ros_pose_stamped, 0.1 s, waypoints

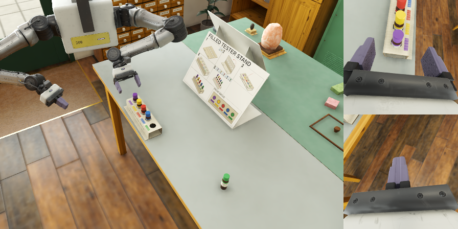R 492 -190 64, 63 61 -48, 70 -72 0, 0. L 498 124 101, 85 16 -50, 18 -98 0, 90. Base. Camera 1552 -25 986, -66 23 -72, 32 95 1
right_pose: {position: {x: 0.4920, y: -0.1897, z: 0.0641}, orientation: {x: -0.798, y: -0.325, z: -0.470, w: 0.193}}
right_gripper: {position: 0.0000}
left_pose: {position: {x: 0.4980, y: 0.1239, z: 0.1011}, orientation: {x: -0.863, y: -0.080, z: -0.497, w: 0.046}}
left_gripper: {position: 0.0898}
base: {forward: 0.0000, left: 0.0000, turn_left: 0.000}

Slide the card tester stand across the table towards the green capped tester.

right_pose: {position: {x: 0.4920, y: -0.1898, z: 0.0642}, orientation: {x: -0.799, y: -0.324, z: -0.469, w: 0.192}}
left_pose: {position: {x: 0.5036, y: 0.1252, z: 0.0920}, orientation: {x: -0.864, y: -0.080, z: -0.496, w: 0.046}}
